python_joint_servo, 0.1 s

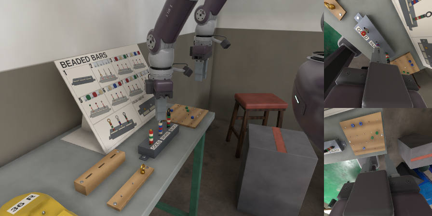R joints 12 24 33 88 0 35 -12, 453 -275 160, 0 0 -100, -1 -100 0, 40. L joints -24 45 27 71 0 37 65, 489 -4 96, 1 0 -100, 65 -76 1, 3. Torso joints 759. Base. Camera 206 539 389, 42 -82 -40, -89 -46 1
right.servo_j([0.216, 0.416, 0.571, 1.543, 0.000, 0.607, -0.210])
right.gripper.move(0.040)
left.servo_j([-0.422, 0.778, 0.468, 1.235, 0.003, 0.651, 1.128])
left.gripper.move(0.003)
torso.move(0.759)
base.move(0.000, 0.000, 0.000)

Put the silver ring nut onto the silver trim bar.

left.servo_j([-0.424, 0.775, 0.472, 1.239, -0.005, 0.642, 0.730])
left.gripper.move(0.000)
